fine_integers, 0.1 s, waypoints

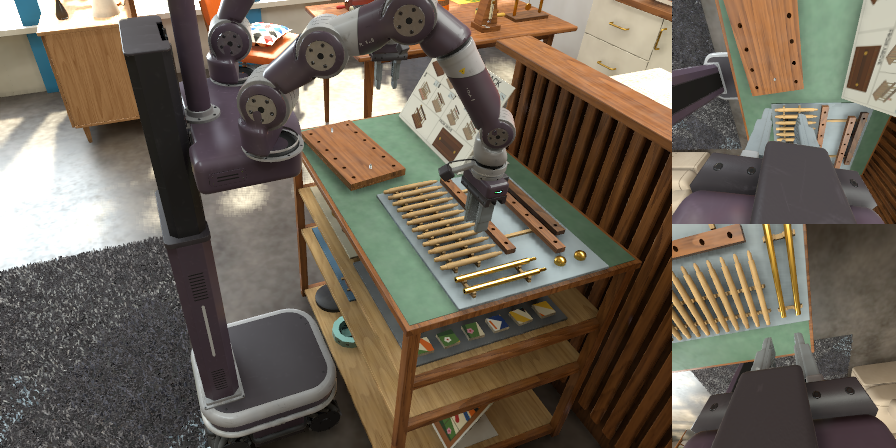R 445 -408 199, -1 1 -100, -1 -100 -1, 30. L 459 105 302, -1 2 -100, 98 -22 -1, 34. Base. Camera -150 -1159 908, 27 74 -62, 94 -35 -1
44494,-40755,19871,-31310,131,229,2963,45871,10539,30178,-24350,-19540,-105,3425,0,0,0

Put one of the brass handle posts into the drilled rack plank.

49693,-44051,12025,-31428,3,5,2963,49931,4594,25525,-21380,-22999,-70,3425,-17,-51,-2
